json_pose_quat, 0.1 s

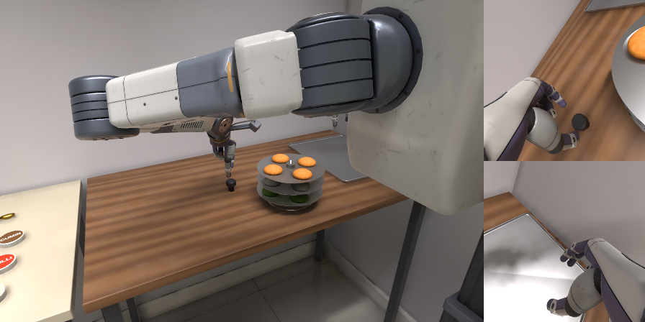R 590 -327 155, 0 0 -100, 17 -99 0, 66, tips 15 6 124, 24 87 126, 6 87 125, -10 40 66, -21 39 59. L 563 148 80, 0 0 -100, -86 51 0, 30, tips 15 -16 124, 15 -77 125, 6 -44 74, -10 -40 66, -21 -39 59. Base. Camera -208 463 484, 83 -38 -42, -43 -90 -3
{"right": {"position": [0.590, -0.327, 0.155], "rotation": [0.002, 0.997, 0.083, 0.001], "gripper": 0.066, "thumb": [0.015, 0.006, 0.124], "index": [0.024, 0.087, 0.126], "middle": [0.006, 0.087, 0.125], "ring": [-0.010, 0.040, 0.066], "little": [-0.021, 0.039, 0.059]}, "left": {"position": [0.563, 0.148, 0.080], "rotation": [0.001, 0.493, -0.870, -0.002], "gripper": 0.030, "thumb": [0.015, -0.016, 0.124], "index": [0.015, -0.077, 0.125], "middle": [0.006, -0.044, 0.074], "ring": [-0.010, -0.040, 0.066], "little": [-0.021, -0.039, 0.059]}, "base": [0.000, 0.000, 0.000]}

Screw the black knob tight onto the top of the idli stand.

{"right": {"middle": [0.006, 0.088, 0.125]}, "left": {"position": [0.563, 0.148, 0.073], "thumb": [0.015, -0.015, 0.124], "index": [0.015, -0.078, 0.125]}}
